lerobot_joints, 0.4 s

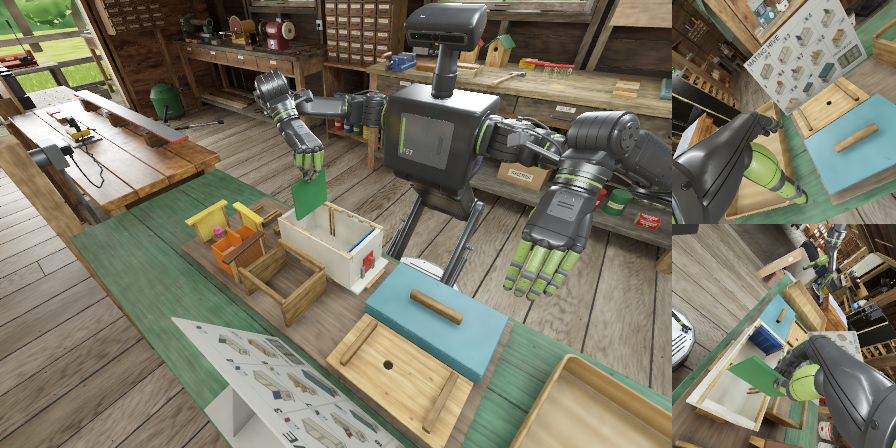R joints 99 49 -71 99 116 -79 -38, 452 -139 253, 16 1 -99, 1 100 2, 3, tips 15 38 125, 24 55 126, 6 56 126, -10 41 60, -21 40 55. L joints 101 76 -70 110 -97 87 -147, 451 365 252, 0 0 -100, -100 1 0, 96, tips 15 12 123, 21 -106 124, 4 -106 125, -13 -107 122, -28 -104 102. Torso joints 345. Base. Camera 917 359 646, -58 -51 -63, -64 77 -4
{"right_j1.pos": 98.8, "right_j2.pos": 49.4, "right_j3.pos": -70.8, "right_j4.pos": 99.2, "right_j5.pos": 116.0, "right_j6.pos": -78.5, "right_j7.pos": -37.5, "right_grip.pos": 3, "right_thumb_x.pos": 15.1, "right_thumb_y.pos": 38.0, "right_thumb_z.pos": 125.2, "right_index_x.pos": 24.2, "right_index_y.pos": 55.5, "right_index_z.pos": 125.8, "right_middle_x.pos": 6.1, "right_middle_y.pos": 55.8, "right_middle_z.pos": 125.7, "right_ring_x.pos": -9.8, "right_ring_y.pos": 41.3, "right_ring_z.pos": 60.3, "right_little_x.pos": -21.1, "right_little_y.pos": 40.4, "right_little_z.pos": 54.7, "left_j1.pos": 100.7, "left_j2.pos": 76.2, "left_j3.pos": -69.6, "left_j4.pos": 110.1, "left_j5.pos": -97.3, "left_j6.pos": 87.2, "left_j7.pos": -147.3, "left_grip.pos": 100, "left_thumb_x.pos": 15.1, "left_thumb_y.pos": 12.0, "left_thumb_z.pos": 123.1, "left_index_x.pos": 21.1, "left_index_y.pos": -105.6, "left_index_z.pos": 124.2, "left_middle_x.pos": 4.0, "left_middle_y.pos": -106.2, "left_middle_z.pos": 125.3, "left_ring_x.pos": -12.6, "left_ring_y.pos": -106.9, "left_ring_z.pos": 121.5, "left_little_x.pos": -28.2, "left_little_y.pos": -104.4, "left_little_z.pos": 102.2, "t1.pos": 345.1, "forward.pos": 0.0, "left.pos": 0.0, "turn_left.pos": 0.0}

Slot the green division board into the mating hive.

{"right_j1.pos": 98.0, "right_j2.pos": 47.5, "right_j3.pos": -71.1, "right_j4.pos": 100.4, "right_j5.pos": 114.4, "right_j6.pos": -76.1, "right_j7.pos": -35.2, "right_grip.pos": 0, "right_thumb_x.pos": 15.9, "right_thumb_y.pos": 44.2, "right_thumb_z.pos": 123.6, "right_index_x.pos": 23.3, "right_index_y.pos": 52.3, "right_index_z.pos": 124.3, "right_middle_x.pos": 6.3, "right_middle_y.pos": 52.5, "right_middle_z.pos": 124.1, "right_ring_x.pos": -9.9, "right_ring_y.pos": 41.4, "right_ring_z.pos": 60.1, "right_little_x.pos": -20.7, "right_little_y.pos": 40.4, "right_little_z.pos": 54.8, "left_j1.pos": 100.8, "left_j2.pos": 76.1, "left_j3.pos": -69.5, "left_j4.pos": 110.1, "left_j5.pos": -97.2, "left_j6.pos": 87.2, "left_j7.pos": -147.4, "left_grip.pos": 100, "left_thumb_x.pos": 15.0, "left_thumb_y.pos": 12.0, "left_thumb_z.pos": 123.1, "left_index_x.pos": 21.1, "left_index_y.pos": -105.6, "left_index_z.pos": 124.2, "left_middle_x.pos": 4.0, "left_middle_y.pos": -106.2, "left_middle_z.pos": 125.3, "left_ring_x.pos": -12.6, "left_ring_y.pos": -106.9, "left_ring_z.pos": 121.5, "left_little_x.pos": -28.2, "left_little_y.pos": -104.4, "left_little_z.pos": 102.2, "t1.pos": 344.9, "forward.pos": 0.0, "left.pos": 0.1, "turn_left.pos": 0.0}
